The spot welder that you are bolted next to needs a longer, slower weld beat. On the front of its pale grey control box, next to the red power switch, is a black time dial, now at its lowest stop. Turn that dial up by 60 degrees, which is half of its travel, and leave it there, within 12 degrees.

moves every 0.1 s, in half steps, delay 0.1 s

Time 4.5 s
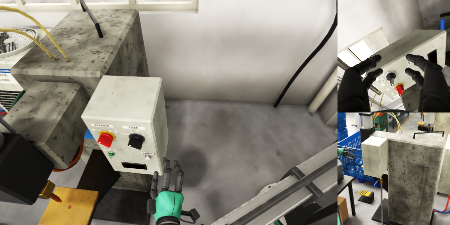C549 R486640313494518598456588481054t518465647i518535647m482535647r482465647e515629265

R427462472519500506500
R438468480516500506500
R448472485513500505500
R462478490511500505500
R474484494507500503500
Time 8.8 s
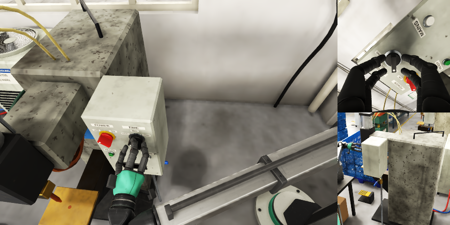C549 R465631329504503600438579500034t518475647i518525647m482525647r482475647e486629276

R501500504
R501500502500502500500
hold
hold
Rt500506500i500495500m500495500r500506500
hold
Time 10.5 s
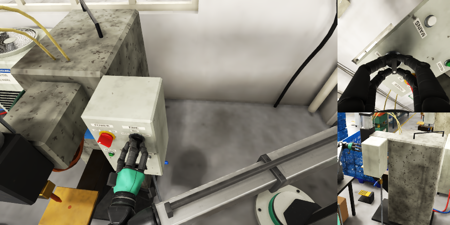C549 R465631329505504600438579500007t518489647i518512647m482512647r482489647e485629277

R499500498502500513500t500524487i500470483r500532481
R499502498501500526500
R499502498502500542500r500530482
R497502499502502557500
R497502499503502564500
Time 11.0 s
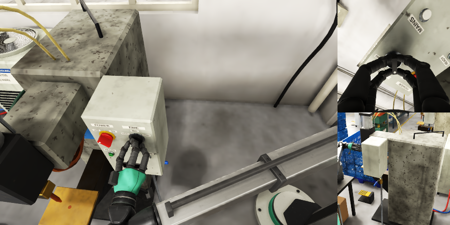C549 R465631330505503600424565501005t518491646i518512646m482512646r482491646e486629277

R497500499503502564500
R497500499503502561500
R497500499502502557500
R497500499502500545500
R497500499500500532500
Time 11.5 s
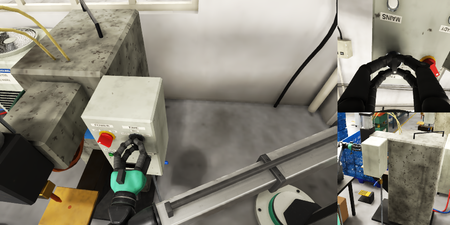C549 R465631330505503600401513505005t519491647i518512646m482512646r482491646e486629277

R499500498500500517500
hold
hold
R498500497t500517492i500478489m500478490r500522489
Rt500505498i500493498m500493498r500507498
R497500492t500499500i500501500m500501500r500499500
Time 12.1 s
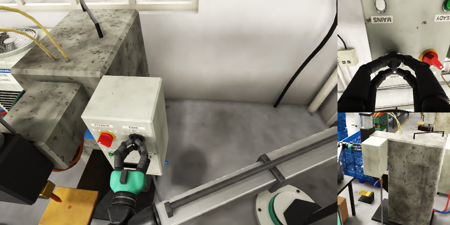C549 R465631330505503600400499505006t519490647i518511646m482511646r482490646e486629277

R498500487498498501500t500498500i500502500m500502500r500499500
R499502477500496500500t500498499i500504499m500503499r500498499
R496504466499496498500t500496499i500504499m500504499r500496499
R497502453500494500500t500487499i500513500m500513500r500486499
R498500441500494500500t500480500i500520501m500521501r500479501
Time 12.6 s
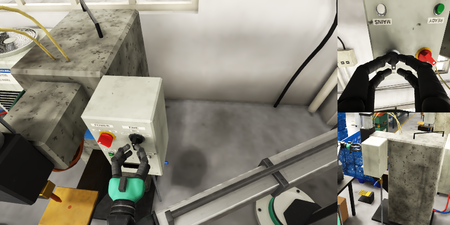C549 R464631323502504600400498502015t519485647i518516646m482516645r482486646e486629273

R500500430500492500500t500482500r500481501
R501502424500492500500m500510500
R501500431500492500500m500504500
R502500443500492500500
R502500460
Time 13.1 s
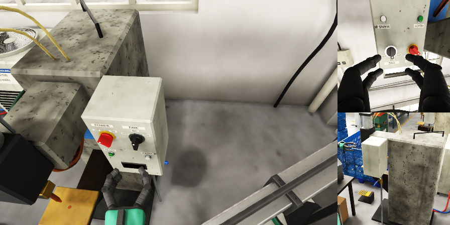C549 R464631305495504600400498495054t519465647i518534647m482535646r482466647e490629256

R502500472500498500500
R500500486
hold
hold
hold
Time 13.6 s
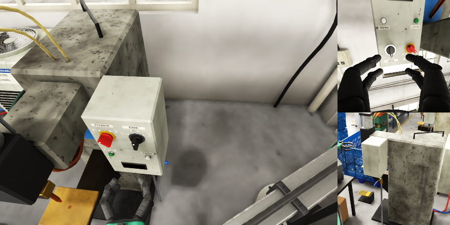C549 R465631299493504600400498493054t519465647i518535647m482535646r482465647e491629250

hold
hold
R500500500
hold
hold
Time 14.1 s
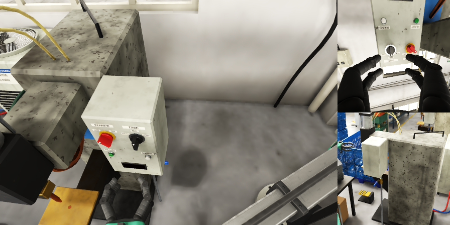C549 R465631299493504600400498493054t519465647i518535647m482535646r482465647e491629250

hold
hold
hold
hold
hold
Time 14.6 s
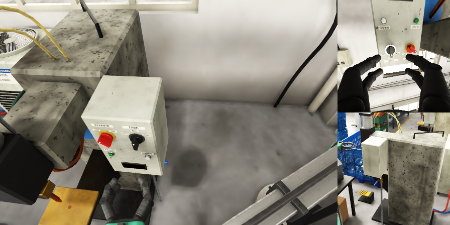C549 R465631299493504600400498493054t519465647i518535647m482535646r482465647e491629250

done
